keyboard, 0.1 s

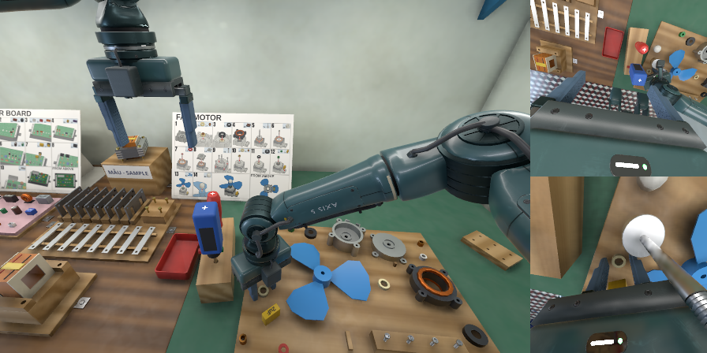R -5 470 278, 2 100 1, 85 -2 53, 36. L -183 149 350, 0 100 0, 100 0 -5, 110. Base. Camera 495, 0 54 84, 100 0 0

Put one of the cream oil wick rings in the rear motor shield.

R> x21
